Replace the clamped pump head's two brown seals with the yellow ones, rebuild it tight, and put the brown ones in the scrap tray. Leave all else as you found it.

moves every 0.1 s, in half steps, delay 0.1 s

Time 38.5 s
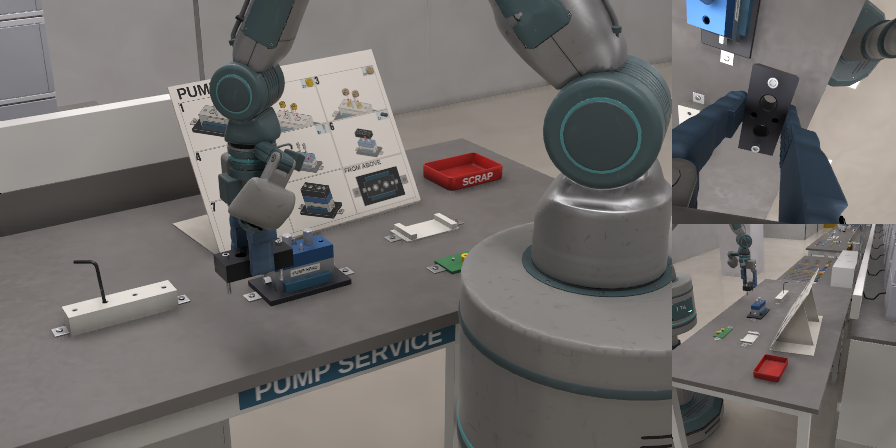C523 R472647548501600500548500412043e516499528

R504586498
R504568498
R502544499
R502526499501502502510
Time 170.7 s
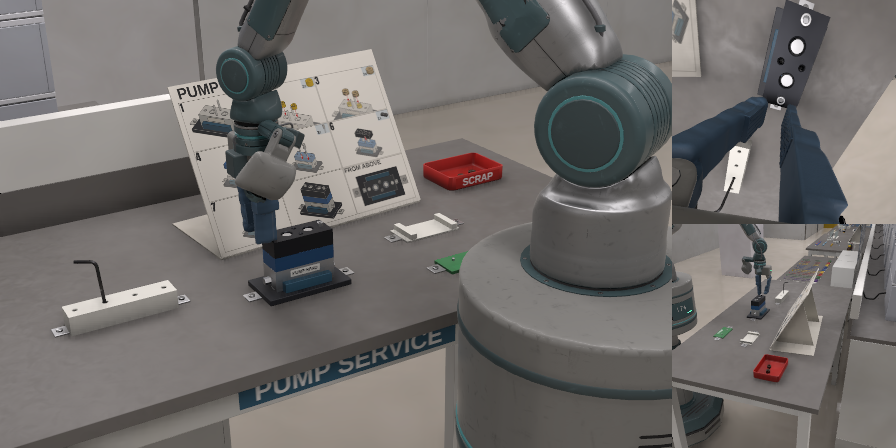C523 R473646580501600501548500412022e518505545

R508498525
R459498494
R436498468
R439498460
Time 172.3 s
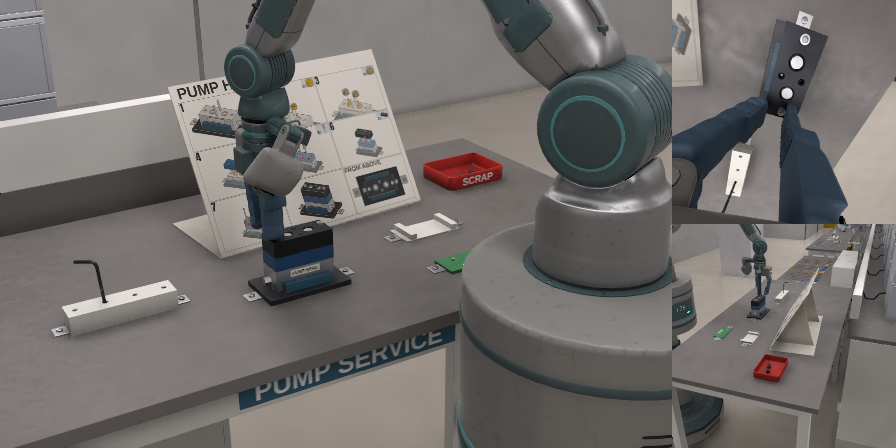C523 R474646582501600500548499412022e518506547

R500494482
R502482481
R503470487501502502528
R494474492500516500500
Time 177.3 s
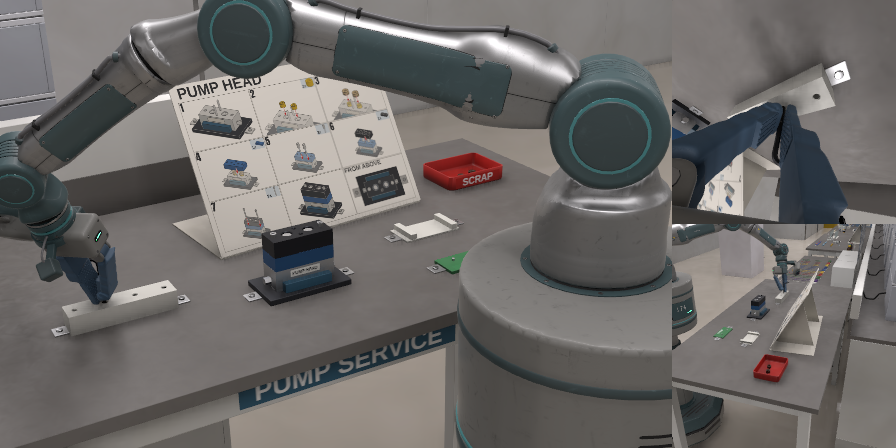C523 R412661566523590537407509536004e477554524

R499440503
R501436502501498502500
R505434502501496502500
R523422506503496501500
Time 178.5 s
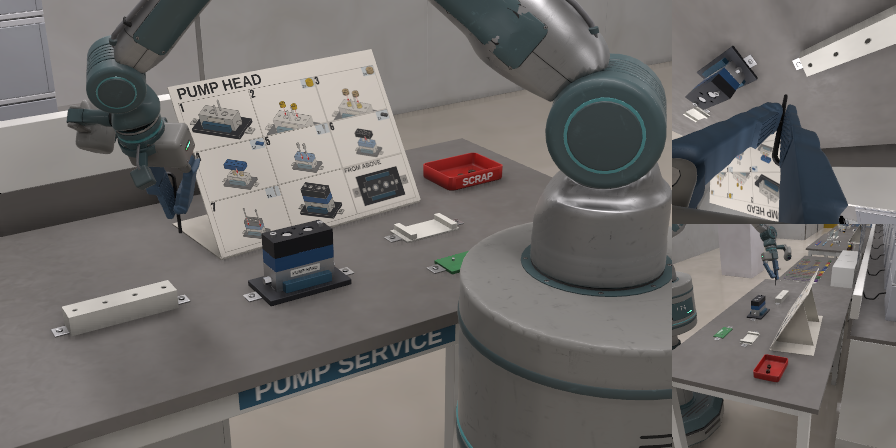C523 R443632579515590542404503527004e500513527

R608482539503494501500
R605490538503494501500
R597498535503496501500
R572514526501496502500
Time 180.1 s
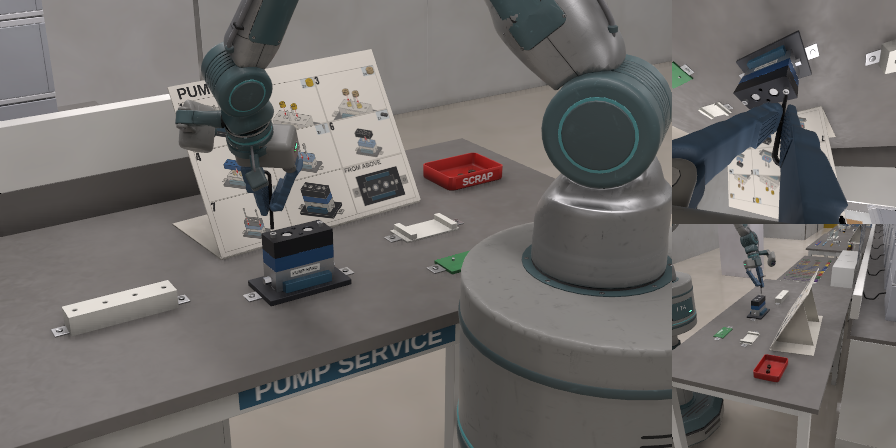C523 R474636584509588546402500520004e516500531

R502508499
R503508496
R501504497
hold
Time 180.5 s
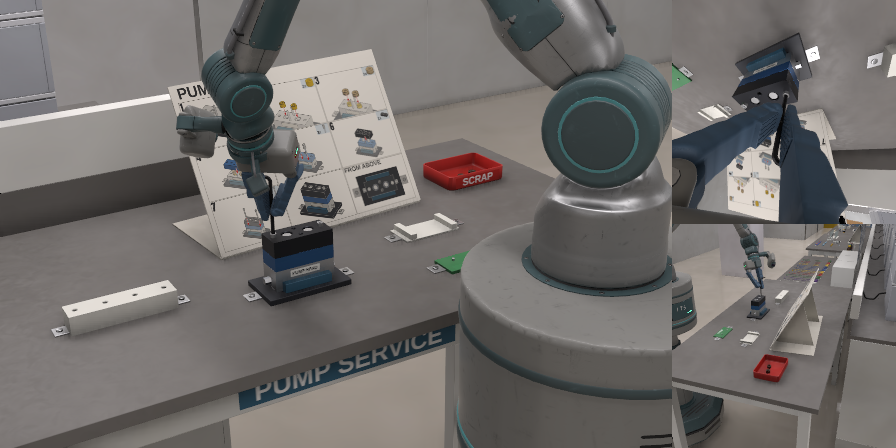C523 R474637584509588546402500520004e515501531

hold
R504504498498516501500
R504504500498532501500
R503504501500540500500
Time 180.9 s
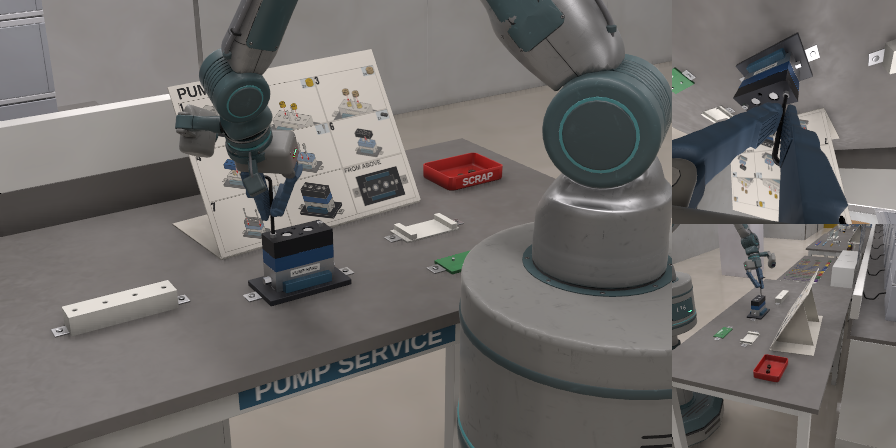C523 R474637584512588545404500527004e515501531

R504504500500540500500
R504504500501542502500
R504504500501542502500
R504504500501540502500
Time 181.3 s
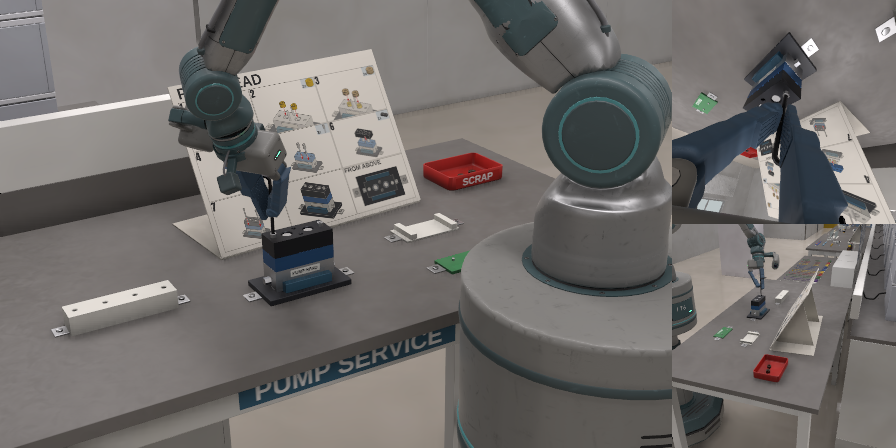C523 R474637585525588540415500553004e511505533

R504504500500540500500
R504504500499540503500
R504502500501540502500
R504500500501540502500
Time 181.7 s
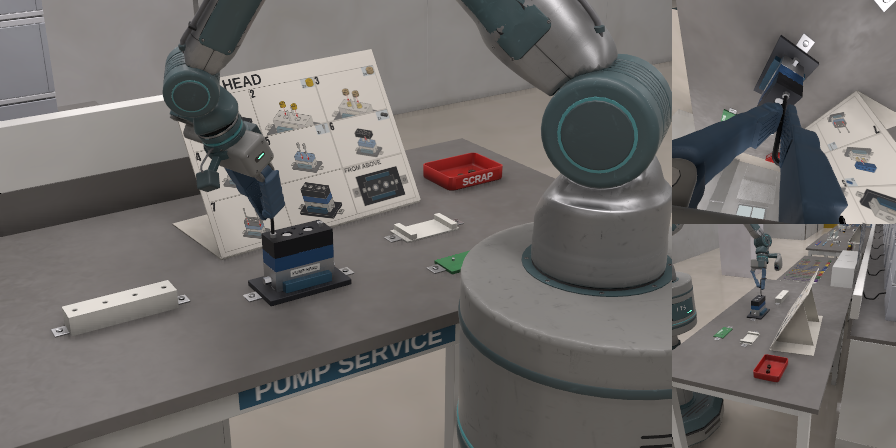C523 R474638585535588531433500574004e508508535

R504498498500540500500
R504498498500542500500
R504498498503542501500
R504498498501540502500
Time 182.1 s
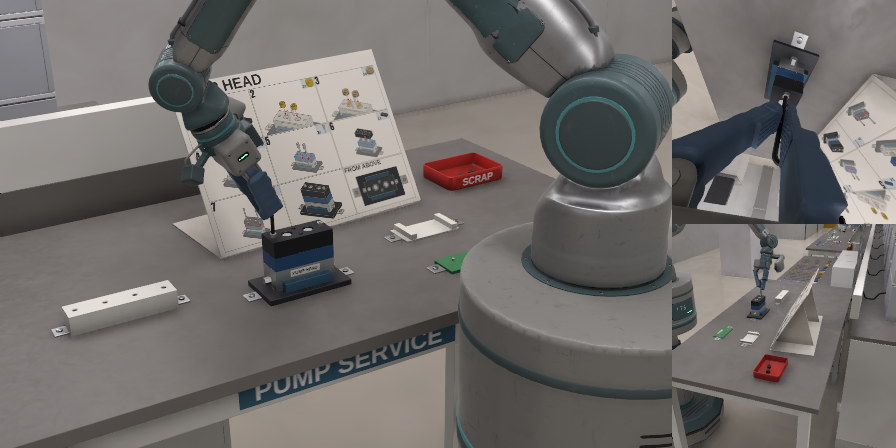C523 R474638585543588520457501590004e506512539

R504498498501538502500
R502498499500526500500
hold
hold
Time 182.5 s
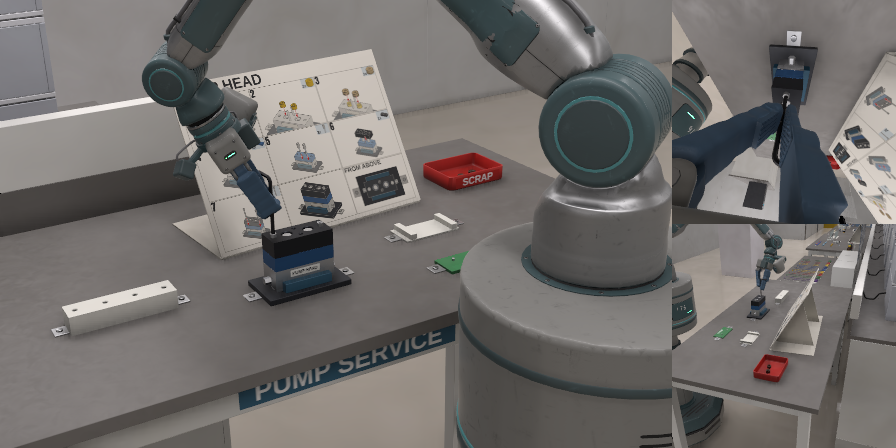C523 R474638585547588511477501597004e505515542

R502498499502514504500
R502498499501530502500
R502498499499538503500
R502498499499538503500
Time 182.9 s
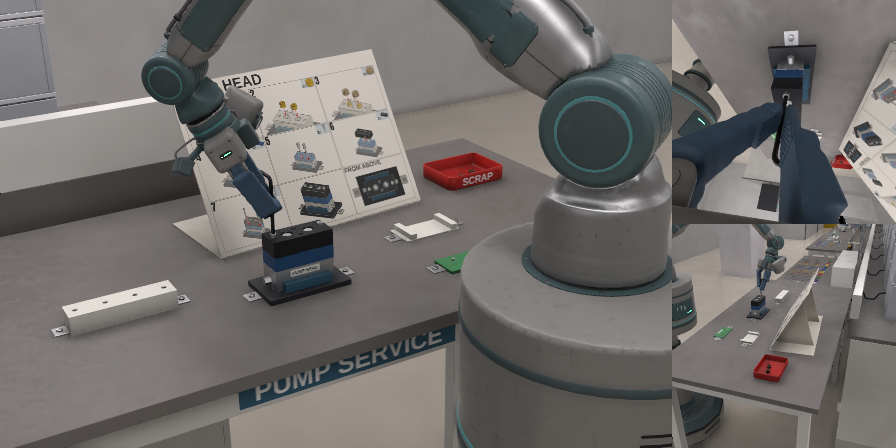C523 R475638584548588505489500599004e504516544

R502498499502538504500
R502498499501538502500
R502498499499538503500
R502498499499536503500
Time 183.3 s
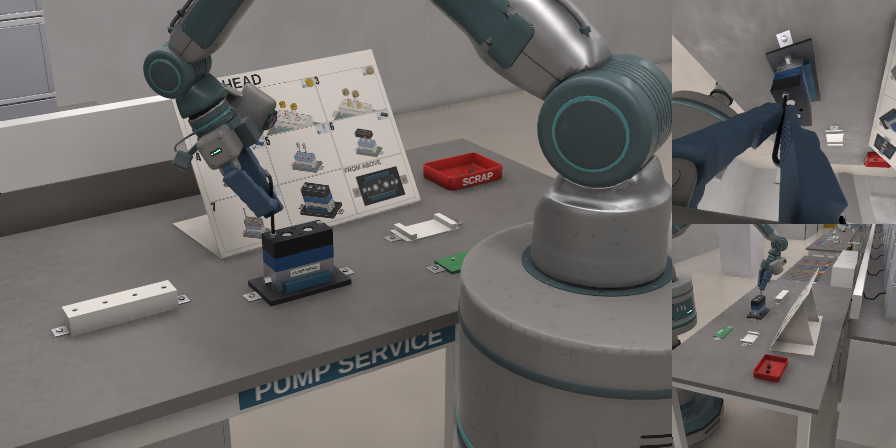C523 R475638584548587493514500599004e505519548

R502498499500526504500
hold
hold
R502498499502512504500
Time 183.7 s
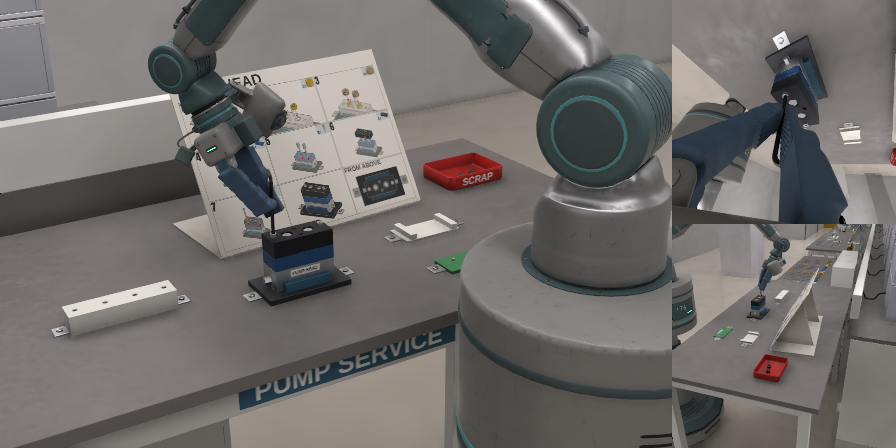C523 R475638584547588487527500596004e505520550

R502498499502522504500
R502498499499520503500
hold
hold
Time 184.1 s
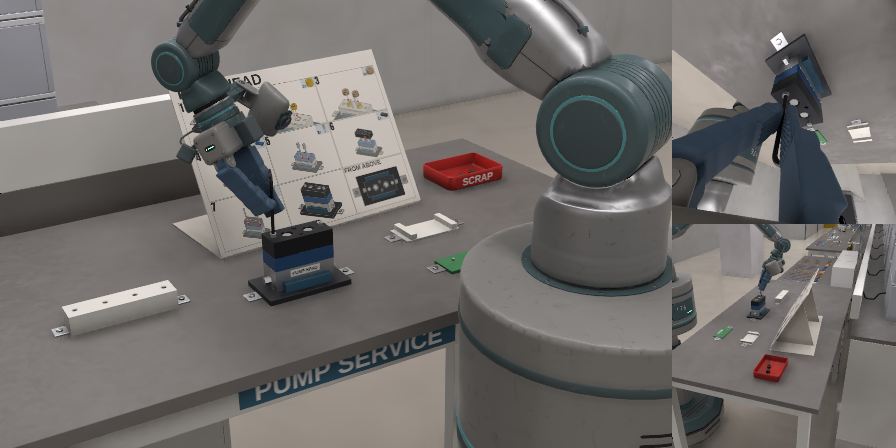C523 R475638584546587483536500593004e506521551

hold
R500498500502486504500
R500498500502472504500
R500496500502468504500
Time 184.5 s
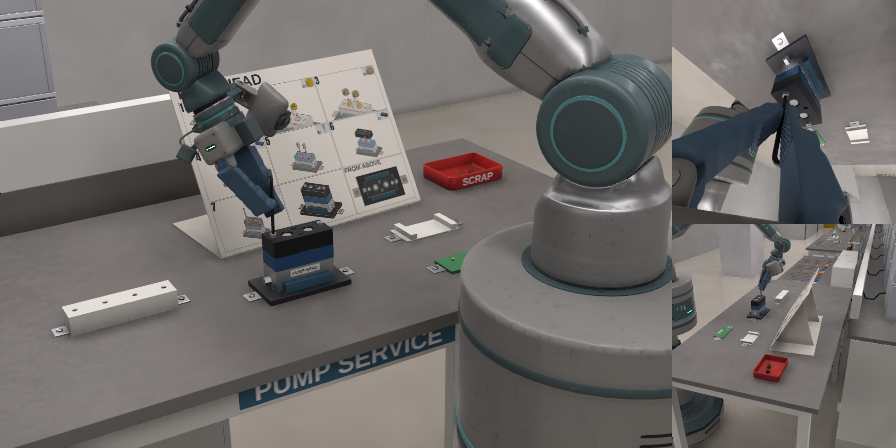C523 R475638584546588485530500595004e506521551

R501492502501472502500
R501482502501482502500
R503474501501490502500
R510478506503482501500
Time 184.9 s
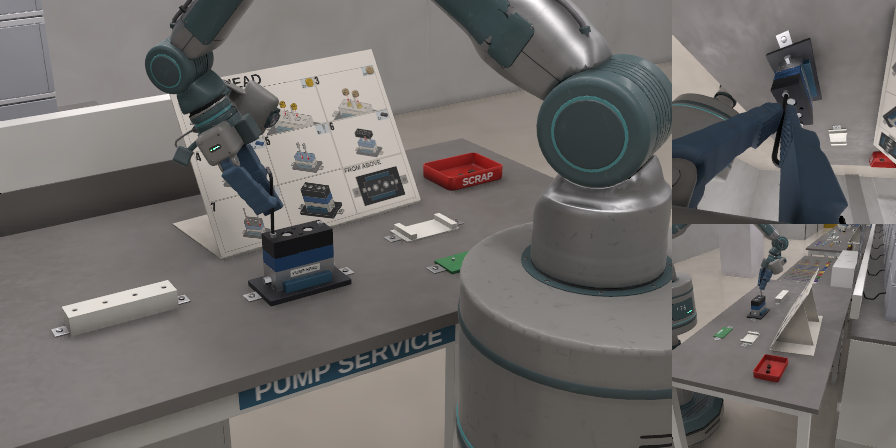C523 R474636585547588493514500599004e505519548

R517486511501462497500
R525490518503440496500
R529492526504424495500
R533492528505416497500
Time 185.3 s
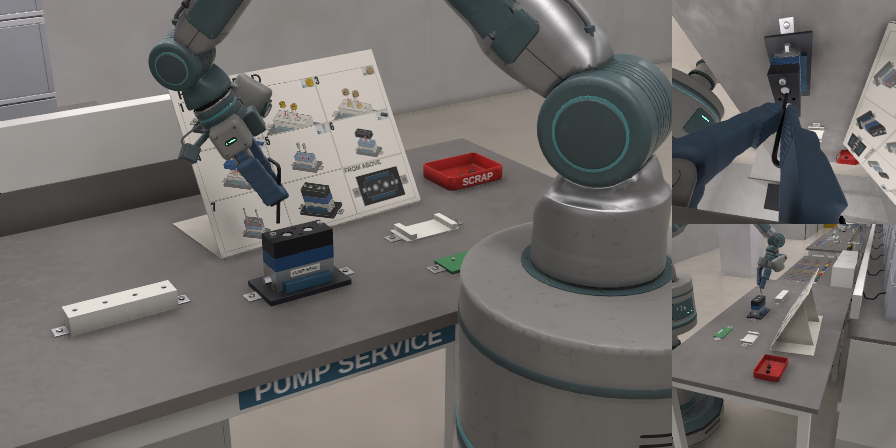C523 R478634588548588508484499599004e507514545

R533492530504414495500
R531494529504414495500
R528496528504414495500
R527498526503416496500
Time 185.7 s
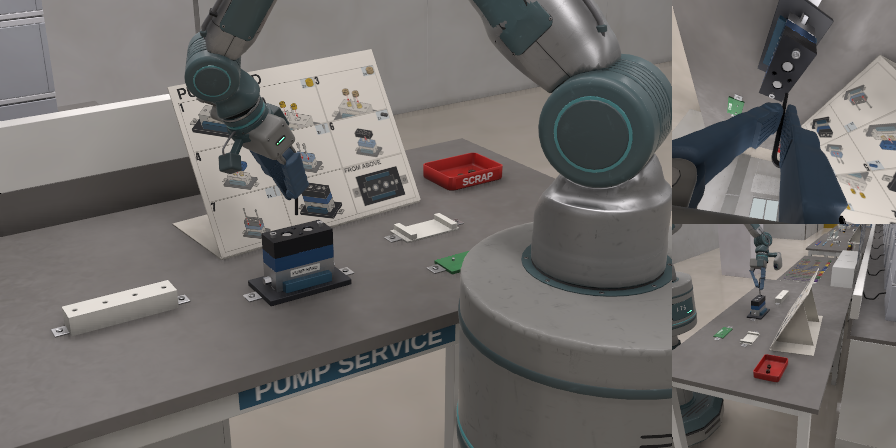C523 R484633594536586537431499572004e513506539

R527500526503418496500
R524500519504432498500
R516500514502450499500
R508498507502472499500
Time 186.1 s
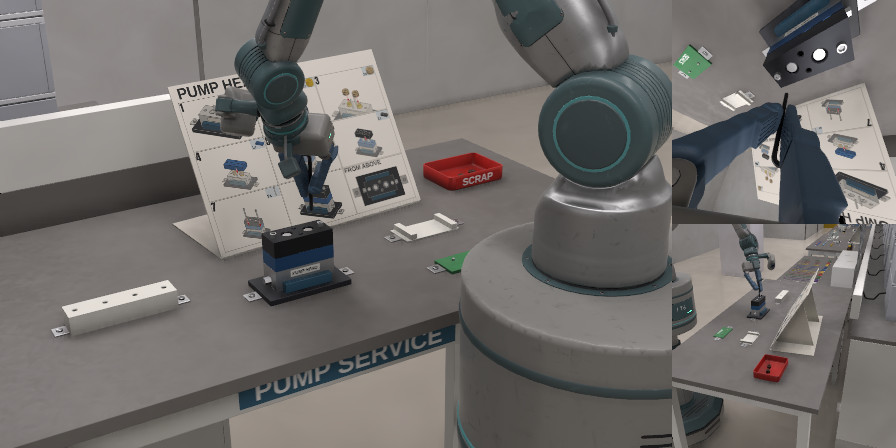C523 R488634599514584552404499528004e521499537

hold
R504498498500500500500
hold
hold
